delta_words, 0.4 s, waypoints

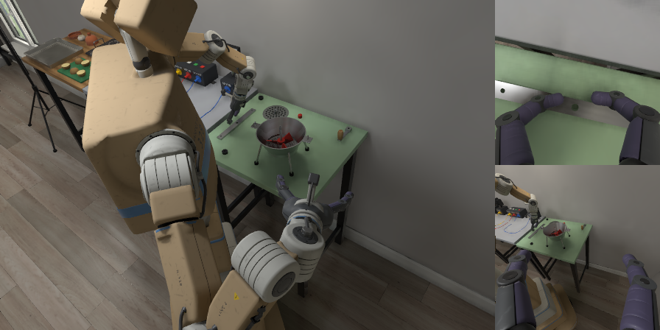R 80 581 501, 23 41 89, 95 12 -30, 126, tips 0 -74 146, 0 74 147. L -176 1025 1345, -32 94 15, 41 0 91, 34, tips 0 26 130, 0 -25 131. Base. Camera 1046, -7 70 71, 99 10 0

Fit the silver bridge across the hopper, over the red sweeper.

R right 1 L right 7 up 1 near 6 tipnear 2 ccw 25 tipright 7 close 1t500500500i500500500 B500500500
